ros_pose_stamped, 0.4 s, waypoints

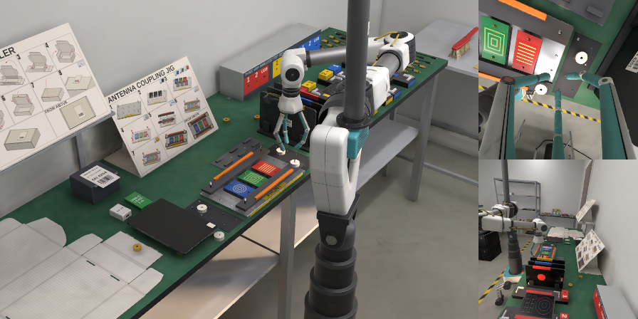R 301 -424 71, 0 0 -100, -42 -91 0, 40, tips 0 -26 199, 23 14 199, -23 13 199. Base. Camera -357 1533 1368, 33 -77 -55, -92 -39 0
pose: {position: {x: 0.3010, y: -0.4245, z: 0.0713}, orientation: {x: -0.977, y: 0.214, z: 0.000, w: 0.001}}
gripper: {position: 0.0401}
thumb: {thumb_x: 0.0000, thumb_y: -0.0264, thumb_z: 0.1993}
index: {index_x: 0.0229, index_y: 0.0136, index_z: 0.1994}
middle: {middle_x: -0.0229, middle_y: 0.0130, middle_z: 0.1995}
base: {forward: 0.0000, left: 0.0000, turn_left: 0.000}

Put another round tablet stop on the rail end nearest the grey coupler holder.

pose: {position: {x: 0.3502, y: -0.4825, z: 0.0631}, orientation: {x: -0.965, y: 0.263, z: 0.000, w: -0.002}}
gripper: {position: 0.0394}
thumb: {thumb_x: 0.0000, thumb_y: -0.0260, thumb_z: 0.1993}
index: {index_x: 0.0227, index_y: 0.0135, index_z: 0.1993}
middle: {middle_x: -0.0223, middle_y: 0.0132, middle_z: 0.1995}
base: {forward: 0.0000, left: 0.0001, turn_left: 0.000}
